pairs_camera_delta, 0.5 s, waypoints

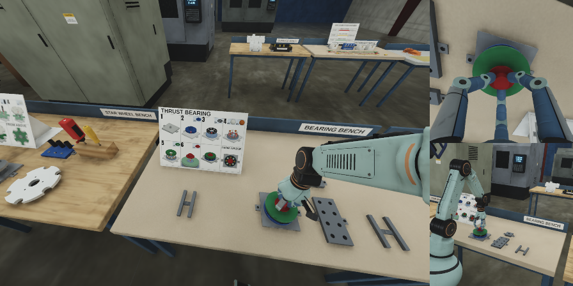R 262 227 558, 0 71 70, -93 -26 27, 24, tips 0 -20 146, 17 10 146, -17 10 146. Base. Camera 632, 0 -71 -70

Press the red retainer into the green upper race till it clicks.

position x=+0 y=+4 z=+5 grip=-15 thumb thumb_x=+0 thumb_y=+9 thumb_z=-4 index index_x=-12 index_y=-4 index_z=-5 middle middle_x=+12 middle_y=-6 middle_z=-6 | base forward=+0 left=+0 turn_left=+0.0
